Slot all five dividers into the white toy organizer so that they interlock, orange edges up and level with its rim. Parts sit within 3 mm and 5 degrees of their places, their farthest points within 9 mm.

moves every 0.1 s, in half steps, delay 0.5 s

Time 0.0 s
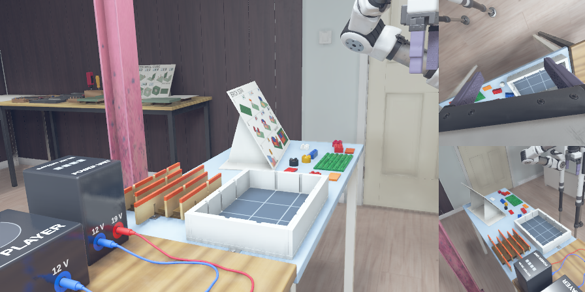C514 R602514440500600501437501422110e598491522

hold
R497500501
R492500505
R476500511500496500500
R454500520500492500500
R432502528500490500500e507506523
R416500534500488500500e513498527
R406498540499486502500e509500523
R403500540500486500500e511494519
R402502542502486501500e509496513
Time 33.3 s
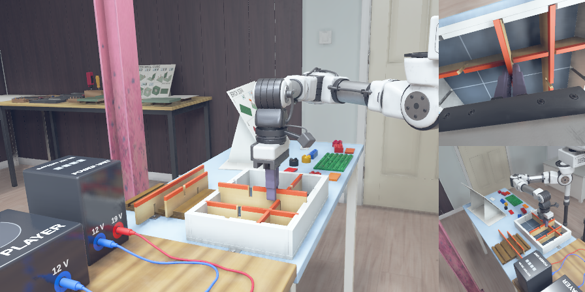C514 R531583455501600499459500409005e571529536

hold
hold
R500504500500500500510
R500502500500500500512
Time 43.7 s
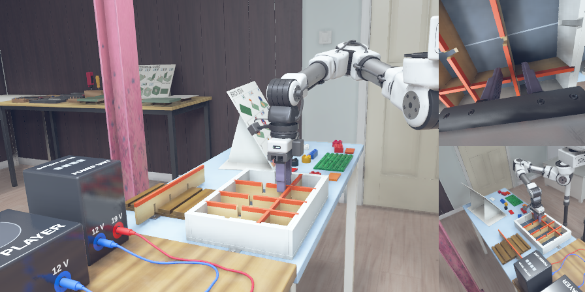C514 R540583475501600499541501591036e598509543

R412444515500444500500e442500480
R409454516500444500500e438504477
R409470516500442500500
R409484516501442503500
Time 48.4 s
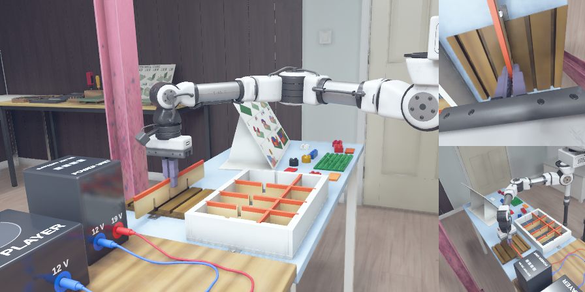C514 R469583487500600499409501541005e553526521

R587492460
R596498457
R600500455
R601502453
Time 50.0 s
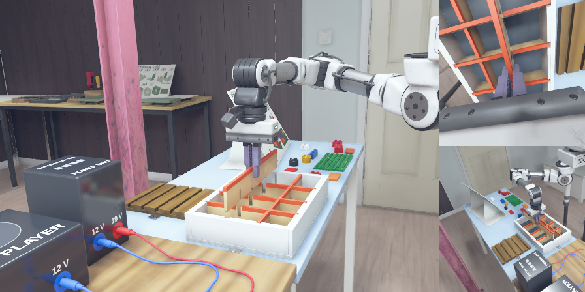C514 R521572464501600499409501541005e575518537

R500512500
R500516500
R500514500
R500512500
R500510500
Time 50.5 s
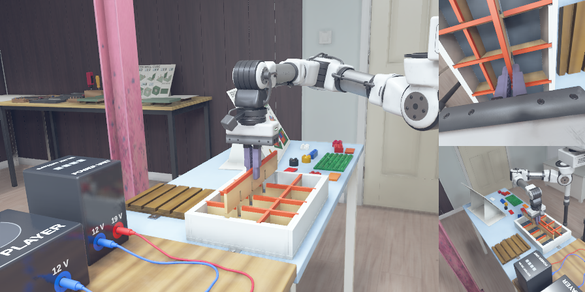C514 R521573464501600499409501541005e574518537

hold
hold
R500500500
hold
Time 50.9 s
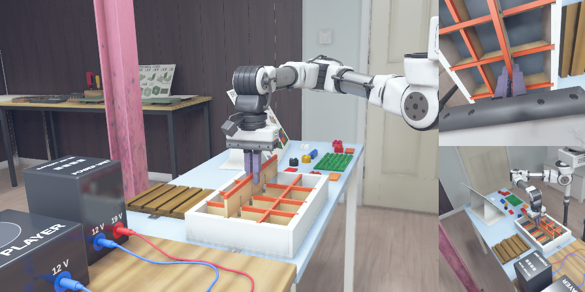C514 R521576464501600499409501541005e574520537

R500502500
R500508500
R500516500
R500524500
R500528500
R500530500
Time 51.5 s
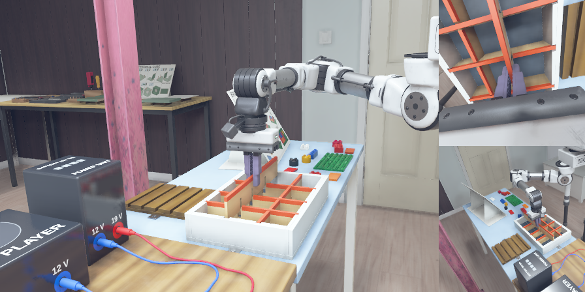C514 R521577464501600499409501541005e574520537

R500530500e497520501
R500528500e499518502
R500524500e497514498
R500516500
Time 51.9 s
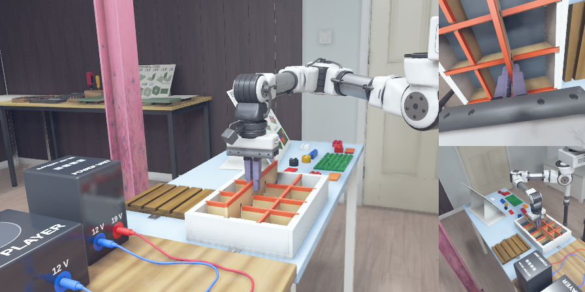C514 R521581464501600499409501541005e574522537

R500510500
hold
hold
R500504500500500500510
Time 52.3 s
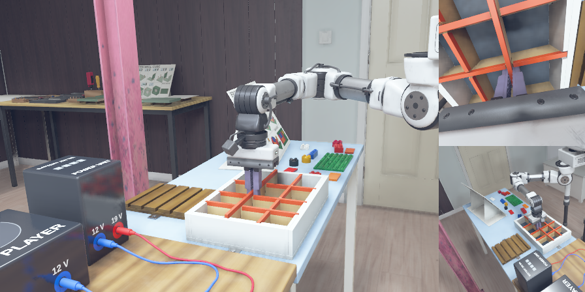C514 R521587464501600499409501541005e574525537

R500502500500500500512
R500500500
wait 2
R500498500500500500507
R500492500
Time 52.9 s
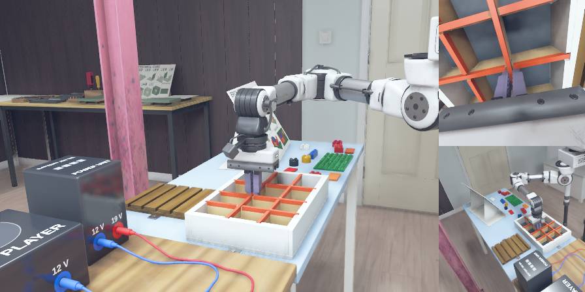C514 R521588464501600499409501541005e574526537

R500482500
R500458500
R500434500
R500416500
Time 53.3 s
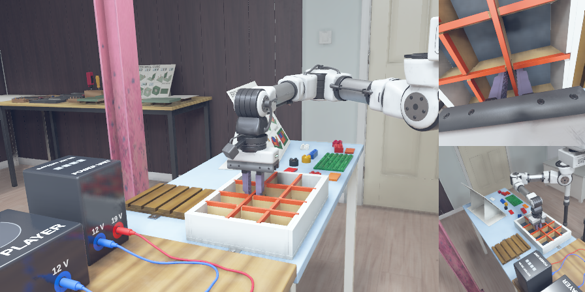C514 R521588464501600499409501541023e574526537

R500408500
R501404498
R501406498
R500412500
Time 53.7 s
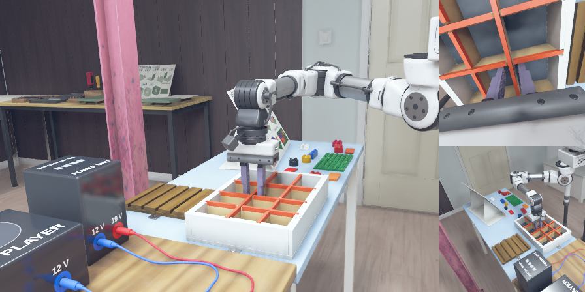C514 R521582464501600499409501541024e574524537

R500424500
R501448498
R501472498
R500490500
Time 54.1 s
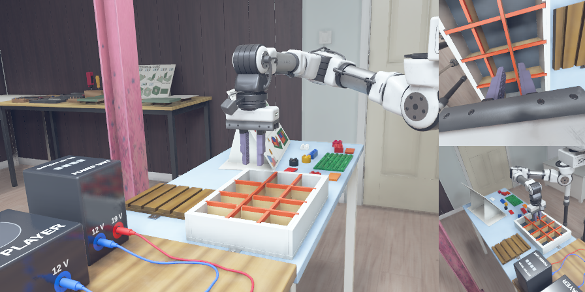C514 R521562464500600500409501541024e575514536

hold
hold
hold
hold
